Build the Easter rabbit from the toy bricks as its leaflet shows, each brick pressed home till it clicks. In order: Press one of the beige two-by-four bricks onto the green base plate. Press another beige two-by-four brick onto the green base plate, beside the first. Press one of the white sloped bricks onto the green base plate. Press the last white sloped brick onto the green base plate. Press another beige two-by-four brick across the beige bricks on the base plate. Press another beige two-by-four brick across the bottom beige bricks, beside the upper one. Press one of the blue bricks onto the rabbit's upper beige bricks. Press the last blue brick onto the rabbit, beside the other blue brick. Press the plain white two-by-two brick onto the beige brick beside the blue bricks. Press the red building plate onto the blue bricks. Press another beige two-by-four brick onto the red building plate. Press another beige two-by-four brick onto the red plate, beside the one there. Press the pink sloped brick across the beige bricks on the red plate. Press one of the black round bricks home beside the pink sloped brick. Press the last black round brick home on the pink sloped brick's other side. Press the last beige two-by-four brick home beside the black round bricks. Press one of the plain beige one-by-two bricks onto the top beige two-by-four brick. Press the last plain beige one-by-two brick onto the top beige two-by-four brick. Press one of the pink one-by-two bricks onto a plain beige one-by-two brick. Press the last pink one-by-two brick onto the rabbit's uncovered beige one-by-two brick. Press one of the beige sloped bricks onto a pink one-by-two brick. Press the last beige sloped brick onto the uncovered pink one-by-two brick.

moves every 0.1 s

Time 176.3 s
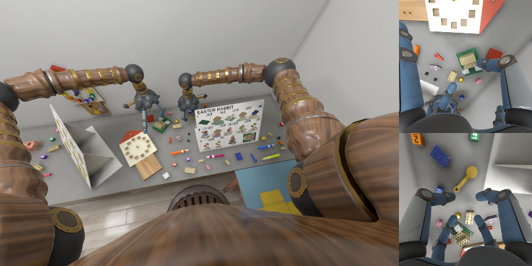C561 R485688391500600501453501412072t500454679i546500679m500546679r455500679e578584361 L428672377501600494400502505076t500548679i644500659m500453679r354500658e360565307

R549498512 L543527502499488501500e529524525
R547499511 L541528501499488501500e530521524
R544501510499500500500 L538527501500488500500
R540499510 L534523502500489500500
R536498509 L530522501500492500500
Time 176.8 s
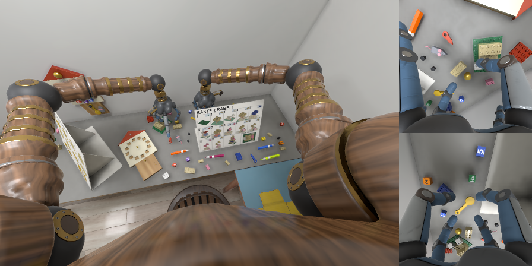C561 R509688398500600500453500412072t500454679i546500679m500546679r455500679e597583356 L449688378502600492402500482076t500548679i644500659m500453679r354500658e374577318

R532499507e518497493 L526521500500495500500
R527499506e513496495 L521518500500497500500
R523499505 L517516500500498500500
R518499504 L509515500
R514499503 L503513499e508508503
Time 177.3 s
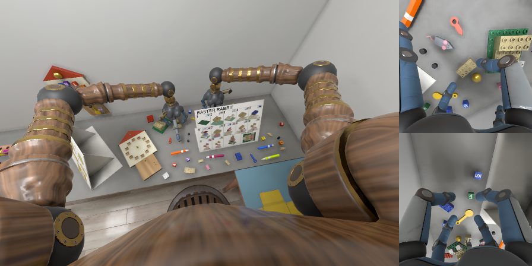C561 R522689402500600500453500412072t500454679i546500679m500546679r455500679e607582352 L458698379502600491403500477076t500548679i644500659m500453679r354500658e383586323

R507499501 L500507499
hold
R500499499
hold
hold
hold
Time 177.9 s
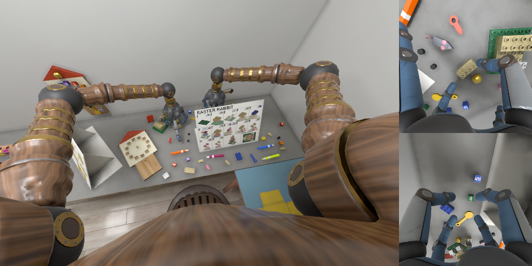C561 R524688402500600500453500412072t500454679i546500679m500546679r455500679e608582352 L458699379502600491403500477076t500548679i644500659m500453679r354500658e384586323

R498499499
hold
hold
R499499498
hold
hold
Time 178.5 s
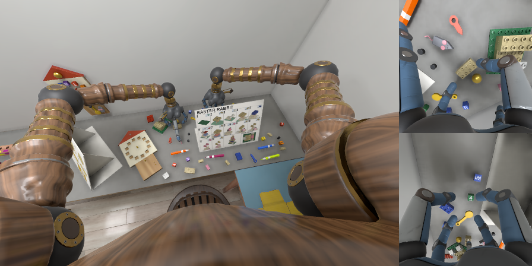C561 R523688402500600500453500412072t500454679i546500679m500546679r455500679e608582352 L458699379502600491403500477076t500548679i644500659m500453679r354500658e384586323

hold
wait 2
L500506499
L500513498
L500515498
L499515499501501500500
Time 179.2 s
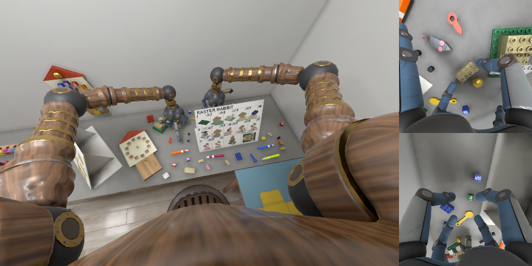C561 R523688402500600500453500412072t500454679i546500679m500546679r455500679e608582352 L458705379502600491403500478076t500548679i644500659m500453679r354500658e385589323

L499512499
L500508499
L500504499
hold
hold
Lt500497500i502500498m500503500
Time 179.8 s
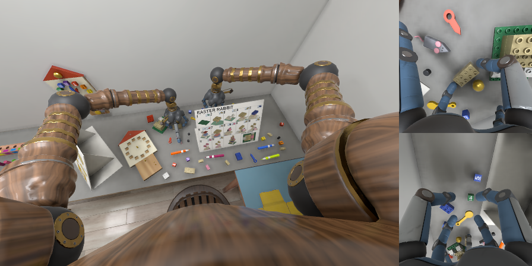C561 R523688402500600500453500412072t500454679i546500679m500546679r455500679e608582352 L458708379502600492402500478076t500548679i644500659m500453679r354500658e386592323

Lt500492500m500509500
Lt500488500m500512500
Lt500497499i502500498m500505498
Lt500488495i499500500m500518492r505500504
Lt500478489i496500503m500533483r507500506
